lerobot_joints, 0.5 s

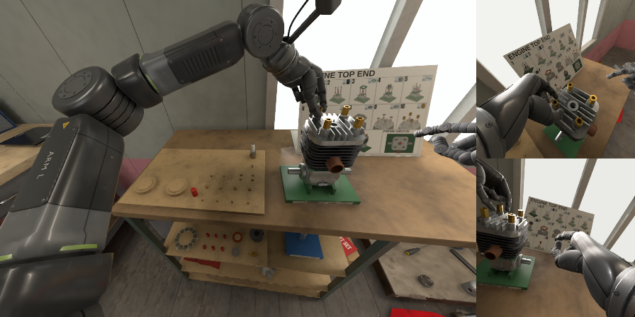R joints -18 117 38 122 -104 24 -110, 528 -193 179, 29 49 -82, 92 9 38, 0, tips 33 78 94, 29 110 121, 5 40 64, -10 38 59, -22 37 55. L joints 128 32 -92 85 104 -58 54, 582 22 239, -10 -49 -87, -98 21 0, 14, tips 15 -27 124, 15 -67 125, 7 -44 74, -10 -40 66, -22 -39 60. Torso joints 170. Base. Head 25 30. Camera 169 37 409, 68 37 -64, 41 -91 -8
{"right_j1.pos": -17.7, "right_j2.pos": 116.9, "right_j3.pos": 37.9, "right_j4.pos": 121.7, "right_j5.pos": -104.0, "right_j6.pos": 24.0, "right_j7.pos": -110.4, "right_grip.pos": 0, "right_thumb_x.pos": 32.6, "right_thumb_y.pos": 77.8, "right_thumb_z.pos": 94.4, "right_index_x.pos": 29.2, "right_index_y.pos": 109.7, "right_index_z.pos": 121.1, "right_middle_x.pos": 5.3, "right_middle_y.pos": 39.8, "right_middle_z.pos": 64.4, "right_ring_x.pos": -9.8, "right_ring_y.pos": 38.0, "right_ring_z.pos": 58.8, "right_little_x.pos": -22.0, "right_little_y.pos": 37.1, "right_little_z.pos": 54.9, "left_j1.pos": 127.9, "left_j2.pos": 32.2, "left_j3.pos": -92.3, "left_j4.pos": 84.9, "left_j5.pos": 104.4, "left_j6.pos": -58.3, "left_j7.pos": 54.0, "left_grip.pos": 14, "left_thumb_x.pos": 14.7, "left_thumb_y.pos": -26.7, "left_thumb_z.pos": 124.1, "left_index_x.pos": 15.2, "left_index_y.pos": -67.3, "left_index_z.pos": 125.2, "left_middle_x.pos": 6.5, "left_middle_y.pos": -43.6, "left_middle_z.pos": 74.0, "left_ring_x.pos": -10.1, "left_ring_y.pos": -39.9, "left_ring_z.pos": 66.0, "left_little_x.pos": -21.5, "left_little_y.pos": -38.7, "left_little_z.pos": 59.7, "t1.pos": 169.6, "forward.pos": 0.0, "left.pos": 0.0, "turn_left.pos": 0.0, "pan.pos": 25.0, "tilt.pos": 30.1}

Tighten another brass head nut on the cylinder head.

{"right_j1.pos": -17.9, "right_j2.pos": 117.0, "right_j3.pos": 37.8, "right_j4.pos": 121.6, "right_j5.pos": -104.2, "right_j6.pos": 23.9, "right_j7.pos": -110.3, "right_grip.pos": 0, "right_thumb_x.pos": 32.5, "right_thumb_y.pos": 78.4, "right_thumb_z.pos": 94.1, "right_index_x.pos": 29.2, "right_index_y.pos": 109.5, "right_index_z.pos": 121.2, "right_middle_x.pos": 5.4, "right_middle_y.pos": 39.8, "right_middle_z.pos": 64.3, "right_ring_x.pos": -9.9, "right_ring_y.pos": 37.3, "right_ring_z.pos": 58.8, "right_little_x.pos": -21.5, "right_little_y.pos": 37.2, "right_little_z.pos": 55.2, "left_j1.pos": 134.7, "left_j2.pos": 31.5, "left_j3.pos": -99.7, "left_j4.pos": 91.7, "left_j5.pos": 93.8, "left_j6.pos": -58.4, "left_j7.pos": 79.6, "left_grip.pos": 15, "left_thumb_x.pos": 14.9, "left_thumb_y.pos": -25.9, "left_thumb_z.pos": 124.0, "left_index_x.pos": 15.4, "left_index_y.pos": -67.7, "left_index_z.pos": 125.1, "left_middle_x.pos": 6.0, "left_middle_y.pos": -43.6, "left_middle_z.pos": 74.3, "left_ring_x.pos": -10.1, "left_ring_y.pos": -41.0, "left_ring_z.pos": 66.0, "left_little_x.pos": -21.3, "left_little_y.pos": -38.6, "left_little_z.pos": 59.8, "t1.pos": 170.2, "forward.pos": 0.0, "left.pos": 0.0, "turn_left.pos": 0.0, "pan.pos": 24.9, "tilt.pos": 30.1}
